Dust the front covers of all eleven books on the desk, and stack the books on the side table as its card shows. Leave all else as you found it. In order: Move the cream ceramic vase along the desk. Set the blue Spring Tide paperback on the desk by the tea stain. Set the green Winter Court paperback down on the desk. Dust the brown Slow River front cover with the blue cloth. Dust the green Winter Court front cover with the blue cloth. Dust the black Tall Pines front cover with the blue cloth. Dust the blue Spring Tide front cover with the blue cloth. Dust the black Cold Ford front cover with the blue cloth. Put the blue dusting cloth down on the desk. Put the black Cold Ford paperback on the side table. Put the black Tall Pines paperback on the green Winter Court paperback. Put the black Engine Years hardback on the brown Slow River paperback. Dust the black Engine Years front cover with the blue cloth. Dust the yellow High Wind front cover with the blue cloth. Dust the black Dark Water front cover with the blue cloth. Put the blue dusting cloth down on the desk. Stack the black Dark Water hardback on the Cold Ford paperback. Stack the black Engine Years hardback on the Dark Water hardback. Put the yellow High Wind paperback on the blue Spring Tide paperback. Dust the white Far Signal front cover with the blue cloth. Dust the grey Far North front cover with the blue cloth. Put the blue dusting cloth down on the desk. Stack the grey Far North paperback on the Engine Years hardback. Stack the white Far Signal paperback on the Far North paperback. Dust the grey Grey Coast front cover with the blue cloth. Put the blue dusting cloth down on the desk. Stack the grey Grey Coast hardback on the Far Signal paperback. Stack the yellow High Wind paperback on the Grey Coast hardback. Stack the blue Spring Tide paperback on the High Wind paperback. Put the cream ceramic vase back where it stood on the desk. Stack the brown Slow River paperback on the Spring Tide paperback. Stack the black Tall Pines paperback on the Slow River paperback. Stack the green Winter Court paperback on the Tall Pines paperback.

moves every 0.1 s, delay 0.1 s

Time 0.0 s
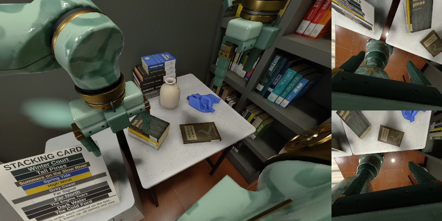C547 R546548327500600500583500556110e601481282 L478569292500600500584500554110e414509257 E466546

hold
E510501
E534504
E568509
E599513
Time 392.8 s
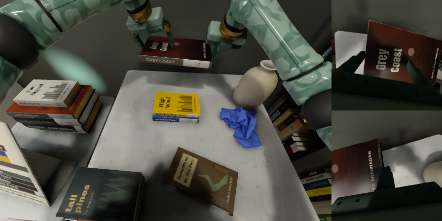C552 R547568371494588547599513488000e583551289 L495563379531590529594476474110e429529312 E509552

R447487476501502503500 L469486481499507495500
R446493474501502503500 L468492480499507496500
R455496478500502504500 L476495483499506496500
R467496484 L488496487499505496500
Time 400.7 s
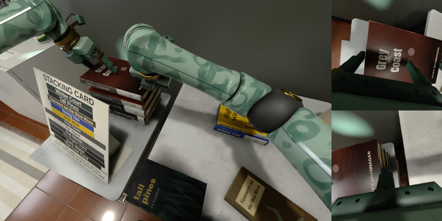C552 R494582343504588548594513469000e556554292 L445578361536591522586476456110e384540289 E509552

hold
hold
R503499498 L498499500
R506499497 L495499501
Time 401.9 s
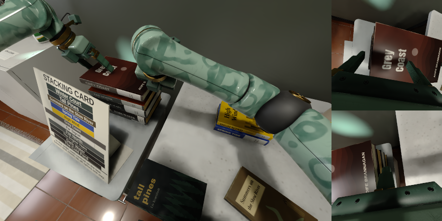C552 R498582342503587548594513469000e561555292 L441578362537590521586475455110e384540289 E509552

R500488499 L500488500
R501480498 L500479500
R501474499 L499473499
R501476499 L499476499
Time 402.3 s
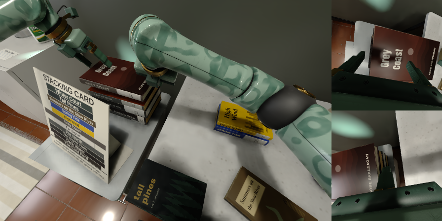C552 R498576342503587548594514469000e561552292 L441572362537590521586475455110e384538289 E509552

R501483499 L500484500
R501492499 L500492500
hold
hold
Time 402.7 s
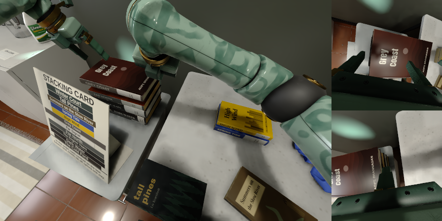C552 R498570342503587548594514470000e561547293 L441566362537590521586475455110e385536290 E509552

R500499500
hold
Le499492499
Le498485497
Le497483495
Le499482497
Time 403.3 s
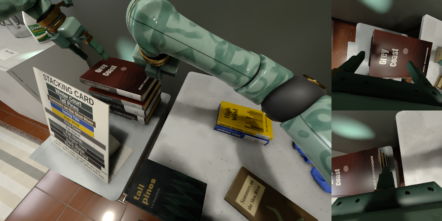C552 R498570342503587548594514469000e561547293 L441566363537590521586475455110e384531289 E509552

Le500483498
Le500482497
L501499499e501484498
Le500489497
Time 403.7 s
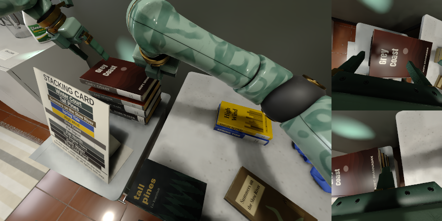C552 R498570342503587548594514469000e561547293 L441566363537590521586475455110e384525288 E509552

L500499499
hold
hold
R507498497499500500500 L508497497500500500496
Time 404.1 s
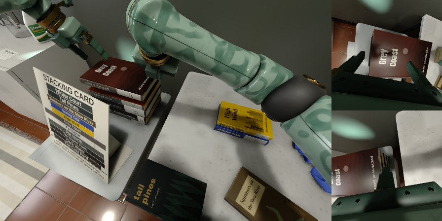C552 R498570342503587548594514469000e561547293 L441566362537590521586475455110e384522287 E509552

R516496494498500500500 L518495494499500501485
R531493489496500501500 L533492490498500502500
R541490486494500502500e540494496 L544490486497500503489
R548489484493501502500e545492493 L552488484496500504500
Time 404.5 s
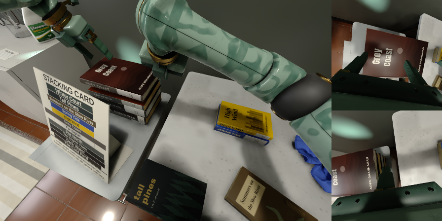C552 R505569339502589546594513469000e568546293 L448564360536591520586476456095e387520289 E509552

R549490483493501501500e546490490 L553488483496499504488
R550492483493501501500e546491487 L553490483496499504500
R550493483492500501500e545493484 L553492483496500504489
R550495483492500501500e544495481 L554495483496500504500
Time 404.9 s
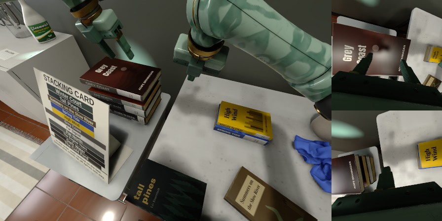C552 R525565333500592538594513467000e587543289 L470560353530594515588479458072e399513297 E509552

R551497483492501502500e543497478 L554497483496500504488
R551499483492501502500e541499475 L554498483496500504500
R550501483492500501500e539500473 L554499483497500503489
R550502483493500501500e536501471 L553501483497500503500
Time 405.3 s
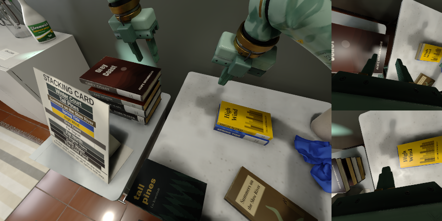C552 R546564326497596528593513466000e605542279 L492559346523597509590482459049e417506303 E509552

R550505483493501501500e533505470 L553506483496500503489
R548512484493501501500 L551513484496500504500
R545520485493500502500 L548521485497500504492
R541527486493500502500 L544530486498500503500
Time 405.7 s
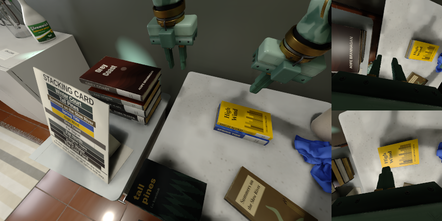C552 R566566318495598519593512464000e618544267 L514562339518598504591485460027e438504306 E509552

R539531487494500501500 L541536487498499502492
R536534488495500501500e513523471 L538539489497499502500
R535535488496501501500e511523471 L538540489498500502495
R534535488495501501500e509519472 L537540489498500502500
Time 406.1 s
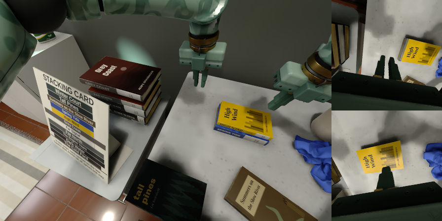C552 R583579313492599511593511464000e626552253 L532576333513599500592488462011e457512307 E509552

R532532489496500500500e507514475 L534537489498500502495e540533494
R525524492497500500500e505510482 L526529492499500502500e530530493
R516516494498500500500 L517520495e520524496
R507507497 L508509498500500500500
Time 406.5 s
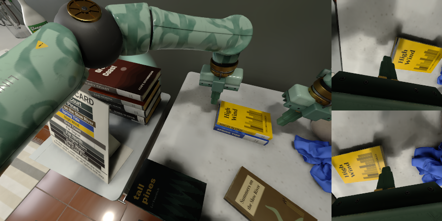C552 R596592308491599505592510462000e629559243 L546591328509600497592490462000e474525304 E509552

hold
hold
hold
hold
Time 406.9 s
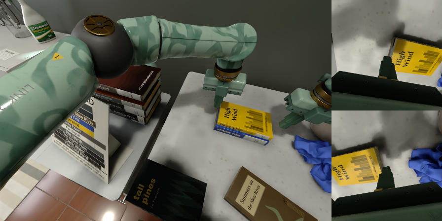C552 R598594308491600504592510462000e630560241 L549593328509600496592490462000e476528304 E509552

hold
L499500500
hold
L499500500
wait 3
R499500500 L501500499
R498501501 L502501499
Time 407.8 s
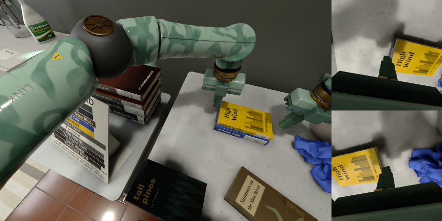C552 R598594308491600504592510462000e630560242 L548594328509600496592490462000e476528304 E509552

R497501502 L503502498
R496501502 L503502498
R495501502 L504502498
R496502502 L504502498
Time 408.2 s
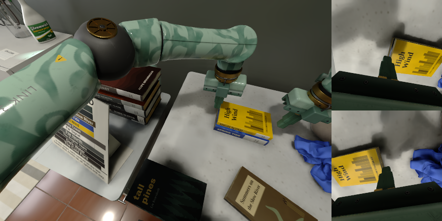C552 R597595308491600504592510462000e629560243 L549595328509600496592490462000e477529303 E509552

R496502502 L504502497
R496501502 L503502498
R496501502 L503502498
R496501502 L503502498
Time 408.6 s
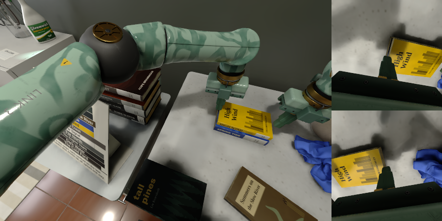C552 R595596310491600504592510462000e628561244 L551596327509600496592490462000e479530303 E509552

R496501502 L504502498
R496501502 L504502498e503508499
R497502502 L503503498
R498503501 L501504499
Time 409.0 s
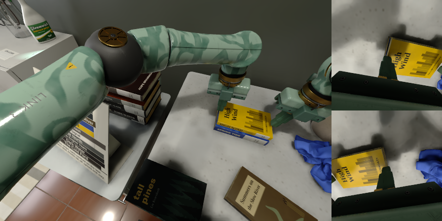C552 R593597311491600504592510462000e627562245 L553597326509600496592490462000e481531302 E509552

R499504500 L500504499
R499504499 L500504499
R500499500 L500499499
R500499499
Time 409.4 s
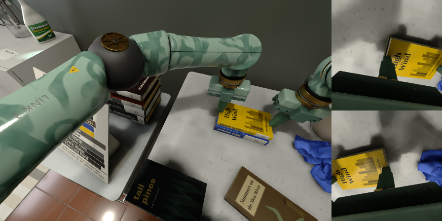C552 R593598311491600504592510462000e627563246 L553598326509600497592490462000e481533302 E509552

hold
R499499499
hold
hold
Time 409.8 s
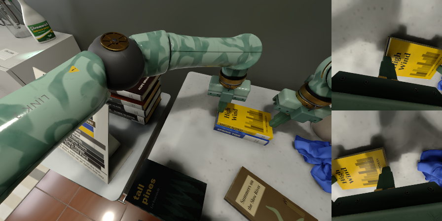C552 R593598311491600504592510462000e627562246 L553598326509600496592490462000e481533302 E509552

R505499497 L494499502
R510499495 L488499504
R512501495 L487502505
R511505496 L489506503
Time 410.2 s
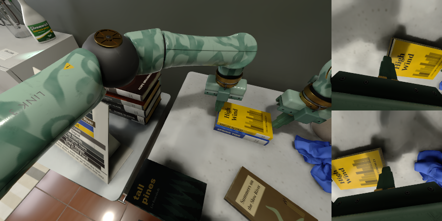C552 R596598310491600504592510462000e628562244 L550598327509600497592490462000e478532303 E509552

R505509498 L495509501
R498510500 L501509499
R493506502 L507506497
R491502503 L509502496
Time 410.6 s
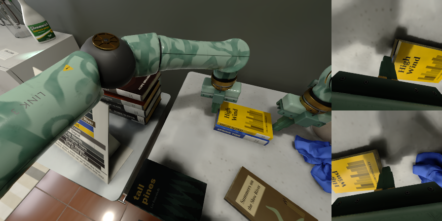C552 R597601309491600504592510462000e628563242 L549602327509600496592490462000e476534304 E509552

R490500503 L509500495
R491499502 L508499496
R491499502 L508499496
L508499495
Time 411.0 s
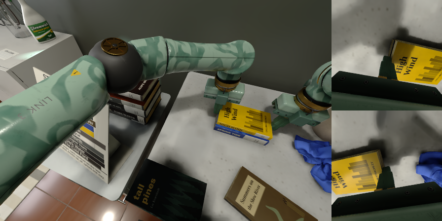C552 R595602310493600504592508462000e627564244 L551602327508600497592492462000e480535302 E509552

hold
hold
R492494501 L507494493
R492488501 L507488494
R493484500 L507483494
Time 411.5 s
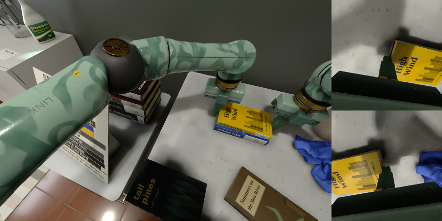C552 R595601310494600503592507462000e627563245 L551601327507600498592493462000e480535302 E509552

R493484500 L507483494
R493489501 L506489494
hold
R492498501500499503500 L506498495
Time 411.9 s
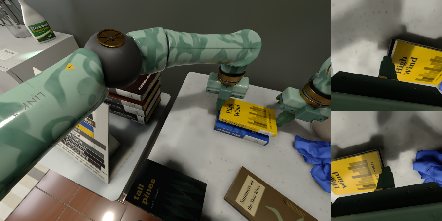C552 R595596310494600504592507462000e628560245 L551596327507600498592493462000e480532302 E509552

hold
hold
hold
B499501502
B499503506
